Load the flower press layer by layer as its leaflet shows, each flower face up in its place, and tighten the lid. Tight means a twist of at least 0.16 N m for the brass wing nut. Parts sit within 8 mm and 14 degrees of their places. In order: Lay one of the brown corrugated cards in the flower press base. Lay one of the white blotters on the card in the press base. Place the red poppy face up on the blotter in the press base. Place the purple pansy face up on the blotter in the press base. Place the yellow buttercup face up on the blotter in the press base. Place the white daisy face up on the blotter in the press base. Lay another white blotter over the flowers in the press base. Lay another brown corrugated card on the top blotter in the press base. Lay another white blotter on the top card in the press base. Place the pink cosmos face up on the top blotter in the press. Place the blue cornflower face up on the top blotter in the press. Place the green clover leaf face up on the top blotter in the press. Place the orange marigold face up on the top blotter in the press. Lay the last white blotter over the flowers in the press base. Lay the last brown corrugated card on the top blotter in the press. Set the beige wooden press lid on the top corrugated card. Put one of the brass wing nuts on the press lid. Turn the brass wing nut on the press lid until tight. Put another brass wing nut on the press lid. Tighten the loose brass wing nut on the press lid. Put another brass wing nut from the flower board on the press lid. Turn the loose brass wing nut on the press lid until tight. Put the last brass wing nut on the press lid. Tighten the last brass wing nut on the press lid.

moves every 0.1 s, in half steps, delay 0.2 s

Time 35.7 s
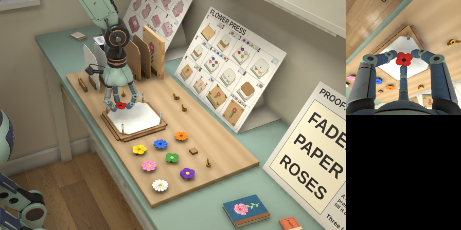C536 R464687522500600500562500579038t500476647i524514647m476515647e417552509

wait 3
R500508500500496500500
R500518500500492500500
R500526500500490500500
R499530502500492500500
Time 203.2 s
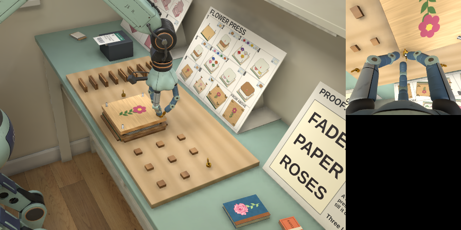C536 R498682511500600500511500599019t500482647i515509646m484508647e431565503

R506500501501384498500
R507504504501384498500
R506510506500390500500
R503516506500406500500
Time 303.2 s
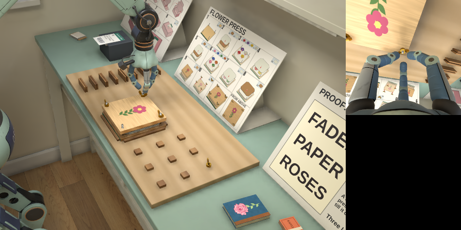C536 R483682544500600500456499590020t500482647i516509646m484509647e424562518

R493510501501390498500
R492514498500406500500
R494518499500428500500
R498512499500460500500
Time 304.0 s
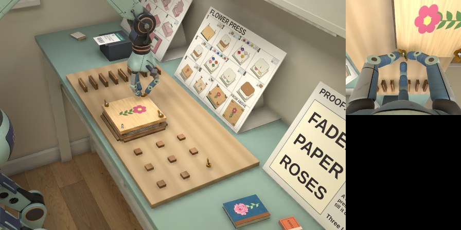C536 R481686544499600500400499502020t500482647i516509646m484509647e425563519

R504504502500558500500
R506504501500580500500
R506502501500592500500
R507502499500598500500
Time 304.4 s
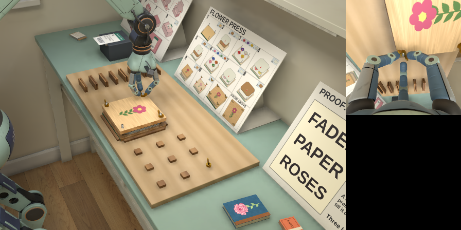C536 R481686544500600500405500531020t500482647i516509646m484509647e425563519

R506502497499594502500
R505500496499572502500i497500500
R500502496500546500500i495501499
R497502496500526500500i492501499
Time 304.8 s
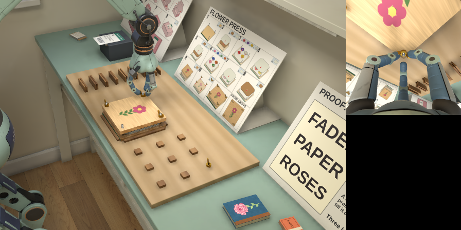C536 R483687544500600500446500584022t500482646i520508647m484509647e426564519

R498498499500494500500i491501498
Rt500499501i489501498
Ri488501497
R500500500t500499501i488501497
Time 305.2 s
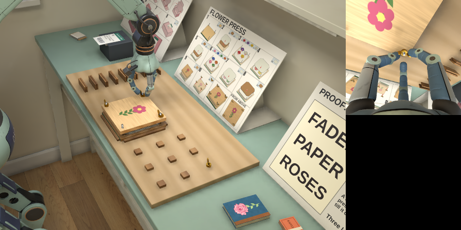C536 R484686544500600501454499589023t500483646i521509648m484509647e426564519

Ri487501496
R500500500500502500500t500498500i486501495
R501500498498510499500
R502500496498518499500i485501495
R500500500502496501500i484501494
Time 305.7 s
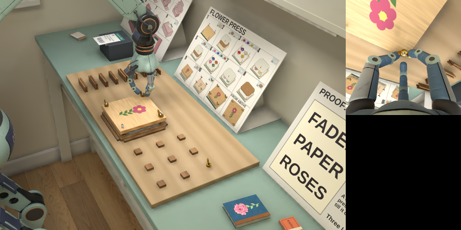C536 R484686544500600500456500590022t500483646i521509648m484509647e426564519

R499500502502488501500i483501494
Ri482501494
Ri483500494
Rt500498501i483500494
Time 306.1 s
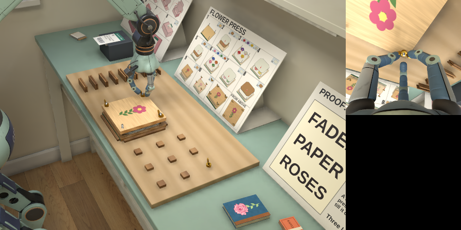C536 R484686544499600500453499588022t500482646i519509647m484509647e426564519

Rt500498501i483500494
R500498500500498500500i483500493
R499498502500490500500i483500493
R499498502500478500500t500496501i485501494m498501500
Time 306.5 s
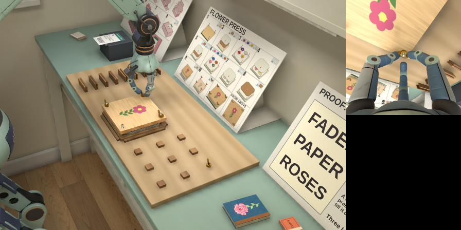C536 R483686544500600500452500588021t500482647i517510647m484509647e426564519

R497498501501460498500
R496492503501444498500i487500494
R496480503501440498500t500497500i490500494
R499470502500444500500t500502499i497497498m502499499
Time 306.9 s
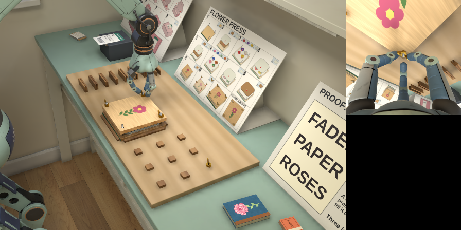C536 R483686544500600500429500571022t500478647i511512645m483510647e425563519

R503464495500454500500t500506497i502494500m506496497
R510468481500466500500t500509497i503494501m508495496
R528478456500480500500t500504501i506498504m503498501
R547492434t500502502m500500502
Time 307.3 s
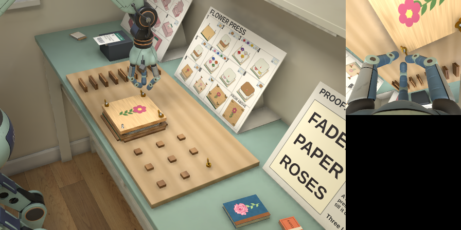C536 R483679542500600500410500543012t500483645i509507643m487507645e423560516

R560502417t500499501i502500502m499500501
R568504407500502500500t500501500i501501501m499500500
R567504404
R567506404498504499500
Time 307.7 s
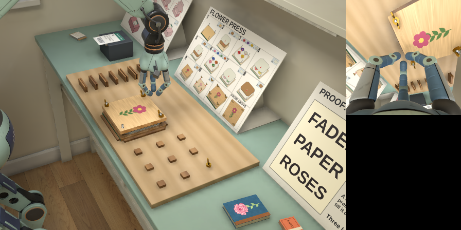C536 R495678525500600500408500540013t500485646i512507646m488507646e428563509

R566508406498504499500
R566510406
R565514408501504498500
R564520410
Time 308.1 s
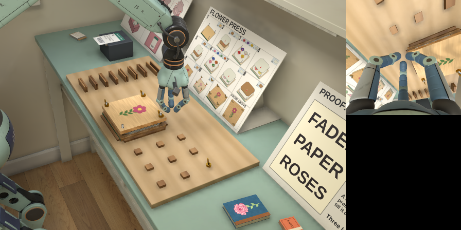C536 R510680504500600500409500542013t500485647i512507647m487507646e437571499

R565524408
R564526410498502499500
R562524413498504499500
R555522423
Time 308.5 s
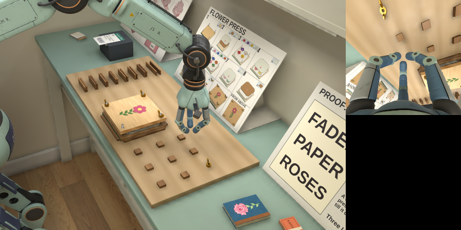C536 R524684484500600501410499544013t500485647i512507647m487507646e445586489

R537516447499502497500
R523510469
R511502488
R502502496
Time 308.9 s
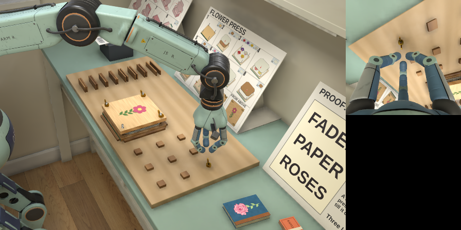C536 R532688471500600500411500545013t500485647i512507647m487507646e450600482

hold
hold
hold
hold
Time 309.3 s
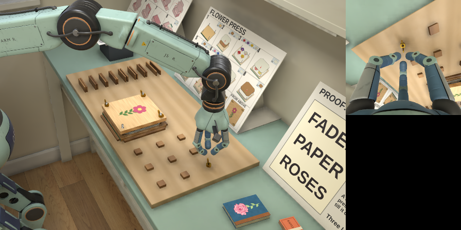C536 R533688471501600500411501545013t500485647i512507647m487507646e450600482

hold
R501508503
R501516503500502500500
R499526502
R500530500500502500500
R500528500
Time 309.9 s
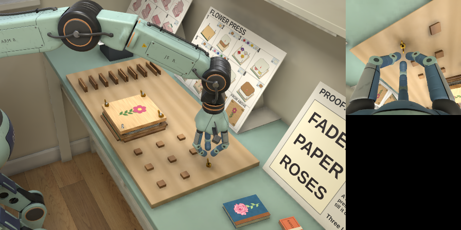C536 R533691471500600500411500546013t500485647i512507647m487507646e451602482

R500524500
R500514500
R500508500
R500504500
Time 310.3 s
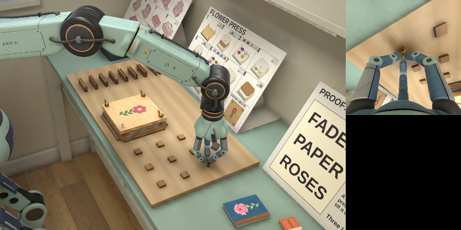C536 R533696471500600500412500547013t500485647i512507647m487507646e451605482

hold
Rt500505500i496497500m503498501
hold
Rt500505500i496497500m504498500
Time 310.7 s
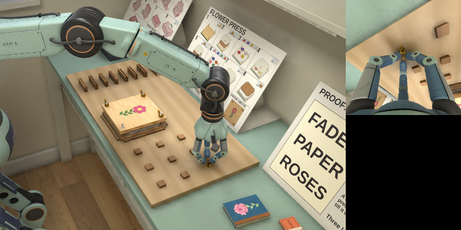C536 R533697471500600500412500547012t500486647i512507647m487507646e451605482

Rt500505500i495497500m505497500
Rt500503500i495497500m505497500
Rt500500499i500500499m505498500
Rt500503499i497498498m502499499
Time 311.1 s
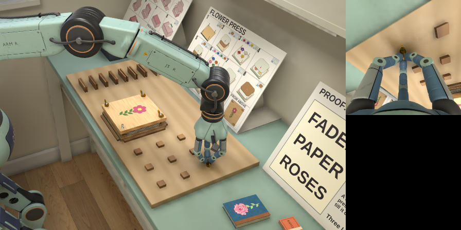C536 R533697471500600500412500547002t500491647i508505648m492504647e451605482

Rt500507497i493495496m506497496
Rt500508497i491494495m506497495
Rt500505498i494495497m504498497
hold
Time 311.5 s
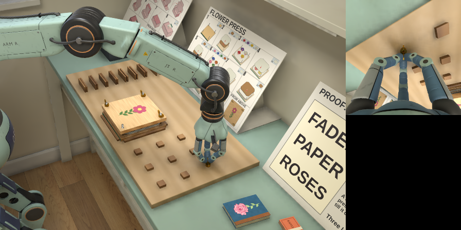C536 R533697471500600500412500547000t500492647i507505647m494503646e451605482

hold
R500490500
R497476501500502500500
R486462504500518500500
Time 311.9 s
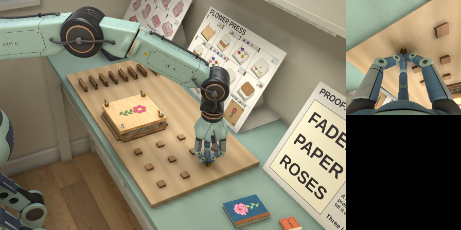C536 R533696471500600500412500547000t500492647i507505647m494503646e451605482

R472454510500538500500
R449454518500566500500t500505497i494495496m502499499
R428460525500590500500
R419464529499602502500t500506497i493494495m503498498
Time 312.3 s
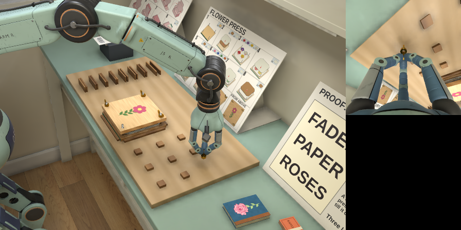C536 R526687474501600500429501570000t500492647i507505647m494503646e447590484

R417466528501608503500i493494495m504497498
R414470529501608503500m505497497
R414476529499608502500
R413482531500610500500t500507497m504498498
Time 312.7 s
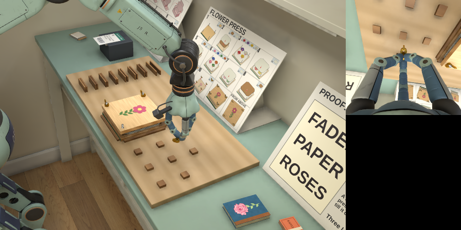C536 R508680480501600499500501600000t500492647i507505647m494503646e436569488

R411486532500612500500
R411488532502610501500
R412488530502610501500
R416490530502604501500
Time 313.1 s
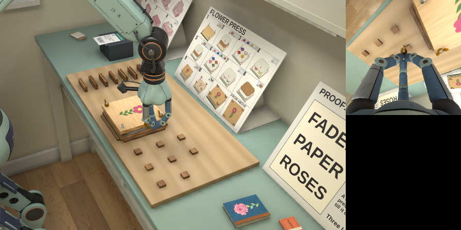C536 R489677487502600498574499567000t500493647i507505647m494503646e424556492

R424492527500594500500
R444494520500570500500
R467496512502542501500
R486498504502520501500t500505497i494493496m503498499
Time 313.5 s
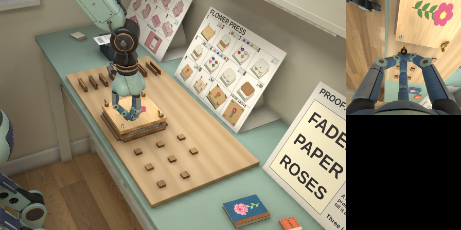C536 R473675493502600498600498506000t500493647i507505647m494503646e414548495

Ri495494497m502499499
hold
hold
Ri494494496
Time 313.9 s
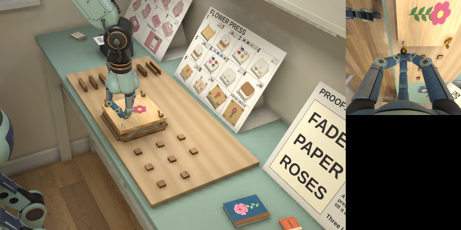C536 R471675493502600498600498497000t500492647i507505647m494503646e413547495

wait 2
R500500500500490500500
R499502502500476500500
R498504504500460500500
R497506505500446500500
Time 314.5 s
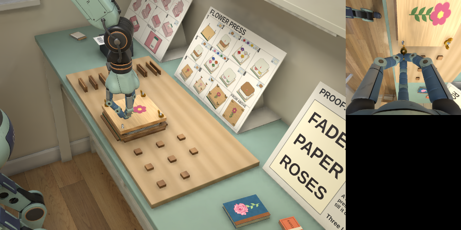C536 R471675493502600498600498503000t500492647i507505647m494503646e413547495

R497506505500440500500
R497506505499438502500
R497506505501438503500i493493495m503498498
R497506505502438501500t500506497m504498498
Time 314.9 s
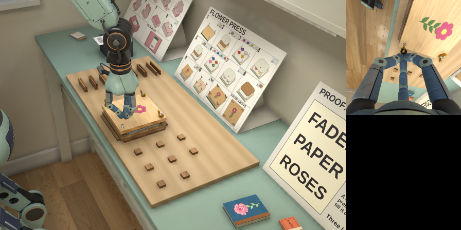C536 R470676494502600499591499542000t500492647i507505647m494503646e413547496

R497506505500438500500t500507497i492492495
R497506505500438500500
R497506505500436500500
R497506505500436500500
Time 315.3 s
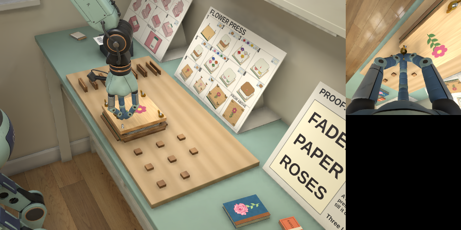C536 R470677496501600500562499579000t500492647i507505647m494503646e414548496

R497504505502438501500
R497504505502438501500
R497506505500438500500
R497506505500438500500
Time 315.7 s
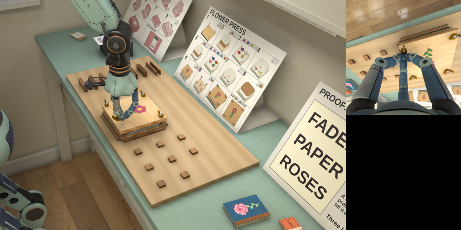C536 R469678497500600501519499598000t500492647i507505647m494503646e415548496

R497506505500438500500
R497506505500436500500
R497506505502438501500
R499506506502438501500
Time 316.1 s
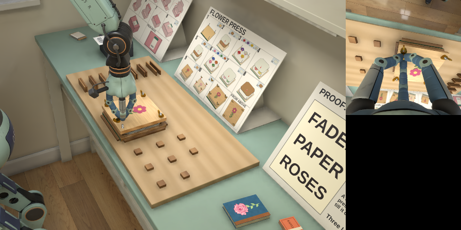C536 R469680498500600501472499596000t500492647i507505647m494503646e415549497

R500506504500438500500
R497506505500436500500
R497506505500438500500
R497506505500438500500
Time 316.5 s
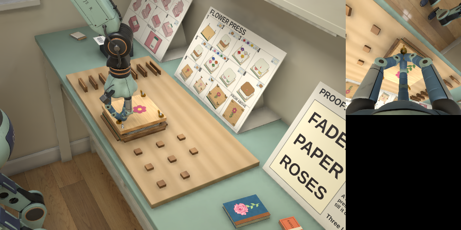C536 R468681499499600501431498572000t500492647i507505647m494503646e416550497

R497504505500438500500
R497504505500444500500
R498504504500458500500
R499502502502474501500
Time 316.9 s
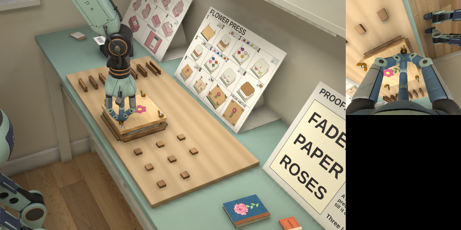C536 R468682500498600500406498533000t500492647i507505647m494503646e417550498

R500502500502488501500t500505497i494494496m502499499
R502504501500496500500
hold
R497502501
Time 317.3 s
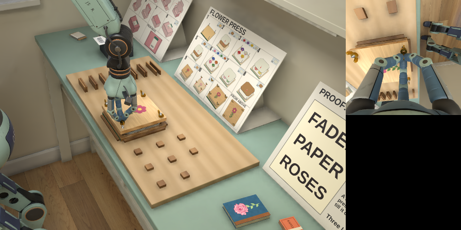C536 R468683501498600500401498517000t500492647i507505647m494503646e418551498

hold
R499502497
hold
R503502499
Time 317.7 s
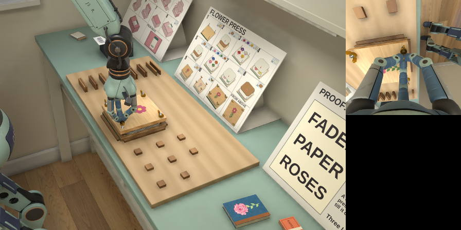C536 R467683501498600500401498516000t500492647i507505647m494503646e418551498

hold
R502502501
R499504502i494493495m503498498
Ri495493496
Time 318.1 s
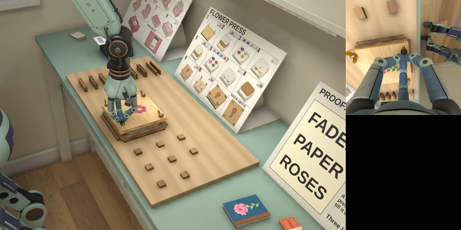C536 R468684501498600500401498517000t500492647i507505647m494504646e418551498

R498502499
R499502497
hold
R501504498i494493496
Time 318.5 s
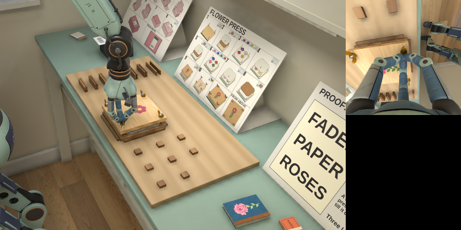C536 R467684501498600500401498516000t500492647i507505647m494503646e418551498

Rt499506497i493493495m504498498
Ri493492495m505497498
hold
Rt499506497
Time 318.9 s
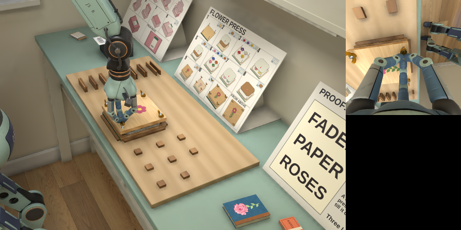C536 R467684501498600500401498516000t500493646i507505647m494504646e418551498

R500502500
R500500500
R501494498
R501484498
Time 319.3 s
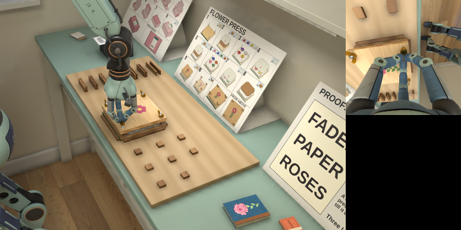C536 R467684501498600500401498516000t500492646i507505647m494503646e418551498

R500476500t499505498i495494497m502499499
R500468500
R500466500
R500474500i494494496
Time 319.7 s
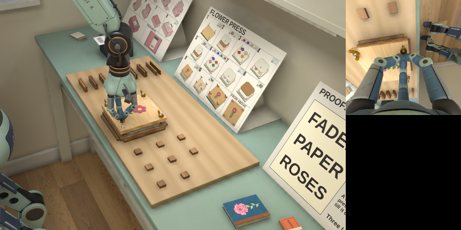C536 R467679501498600500401498517000t500492647i507505647m494503646e415549498

R500486500
R500494500
hold
hold
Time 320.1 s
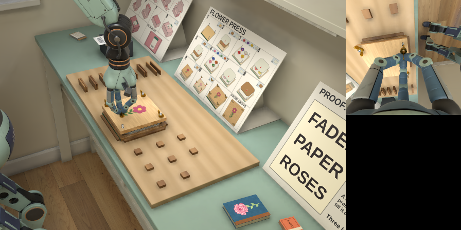C536 R467675501498600500401498517000t500492647i507505647m494503646e412547498

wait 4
R501500498500512500500
R501502498500524500500
R502504496500540500500
R503504495500552500500
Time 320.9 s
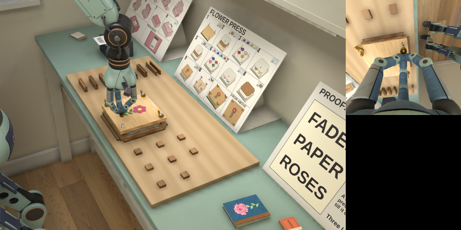C536 R467675501498600500403498523000t500492647i507505647m494503646e413547498

R503504495500560500500
R503506495500562500500t499506497i493493495m503499498
R503506495500560500500m503498498
R502506496501560498500t499507496i492492494m504498497
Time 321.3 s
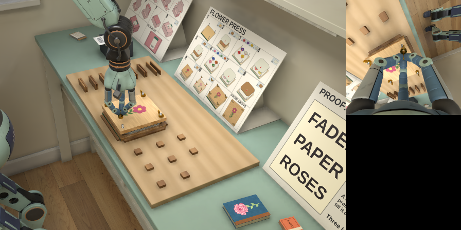C536 R468676500498600501419498559000t500492647i507505647m494503646e413547497

R500504496501562498500m504498498
R501504494500562500500
R504506493500562500500
R503506495500562500500
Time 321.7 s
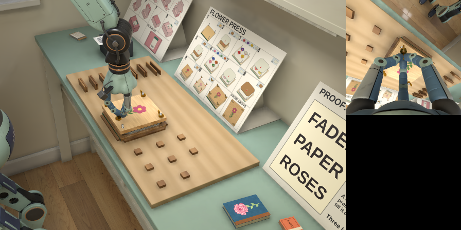C536 R468677499500600502454498589000t500492647i507504647m494503646e414548496

R501504494500562500500
R501504494500562500500
R502506496502562501500
R502506496502562501500
